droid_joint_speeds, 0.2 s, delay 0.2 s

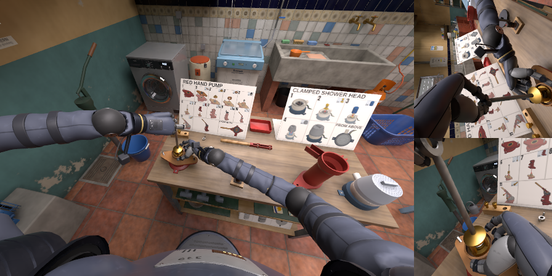R joints 37 13 -69 87 26 -29 82, 501 173 76, -12 81 -57, 99 15 0, 37, tips 14 12 124, 15 81 125, 6 45 62, -10 43 56, -22 42 51. L joints 109 70 -120 131 56 -26 -21, 495 178 252, 70 3 -71, -4 100 0, 2, tips 13 -45 124, 24 -50 125, 6 -73 125, -10 -40 65, -21 -39 59. Torso joints 789. Base. Head 5 50. Camera 126 6 647, 64 5 -76, 8 -100 0

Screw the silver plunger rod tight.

[0.00, 0.00, 0.00, 0.00, 0.00, 0.00, 0.00, 0.78, 0.000, 0.000, 0.000, 0.000, 0.000, 0.000, 0.000, 0.000, 0.000, 0.000, 0.000, 0.000, 0.000, 0.000, 0.000, 0.00, 0.00, 0.00, 0.00, 0.00, 0.00, 0.00, 1.00, -0.001, 0.011, 0.008, 0.002, -0.012, 0.002, 0.000, 0.006, 0.000, 0.000, 0.002, 0.018, -0.001, -0.001, 0.016, 0.000, 0.000, 0.000, 0.00, 0.00, 0.00]
